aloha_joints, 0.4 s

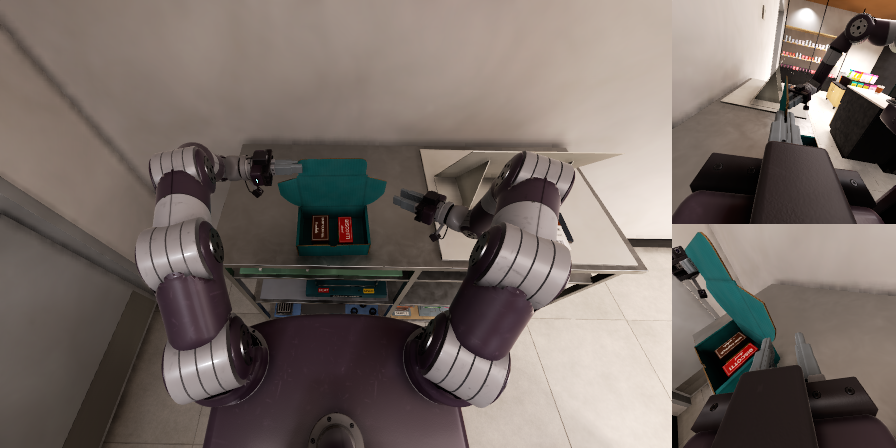R joints 29 45 32 89 -83 -73 21, 526 -201 144, 61 75 -25, 75 -65 -12, 32. L joints 16 54 23 61 -101 -100 41, 545 106 254, 3 -100 0, -100 -3 0, 2. Torso joints 819. Base. Head 0 57. Camera 14 0 781, 54 0 -84, 0 -100 0
[0.286, 0.949, 0.402, 1.069, -1.765, -1.740, 0.708, 0.02, 0.502, 0.785, 0.561, 1.555, -1.450, -1.281, 0.367, 0.34, 0.819, 0.000, 0.000, 0.000, 0.000, 0.994]

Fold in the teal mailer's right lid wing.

[0.286, 0.945, 0.404, 1.073, -1.763, -1.737, 0.705, 0.00, 0.466, 1.093, 0.404, 1.188, -1.596, -1.489, 0.516, 0.24, 0.819, 0.000, 0.000, 0.000, 0.001, 0.993]
